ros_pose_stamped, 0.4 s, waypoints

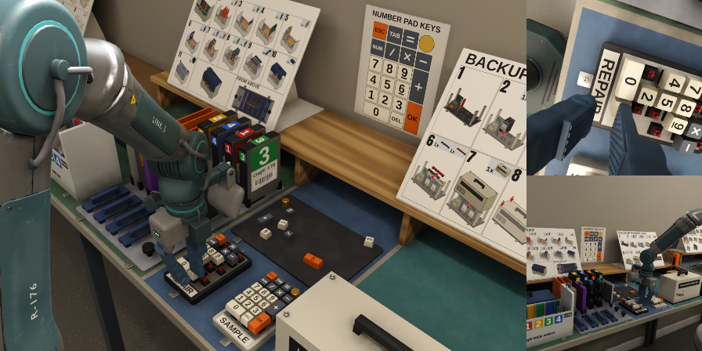R 382 237 50, 2 0 -100, 100 10 2, 18. Base. Camera 72 -344 699, 52 64 -57, 78 -63 0
pose: {position: {x: 0.3820, y: 0.2373, z: 0.0502}, orientation: {x: 0.673, y: 0.740, z: 0.007, w: 0.008}}
gripper: {position: 0.0180}
base: {forward: 0.0000, left: 0.0000, turn_left: 0.000}

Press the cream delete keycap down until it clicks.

pose: {position: {x: 0.3813, y: 0.2362, z: 0.0370}, orientation: {x: 0.673, y: 0.740, z: 0.007, w: 0.008}}
base: {forward: 0.0008, left: 0.0004, turn_left: 0.000}
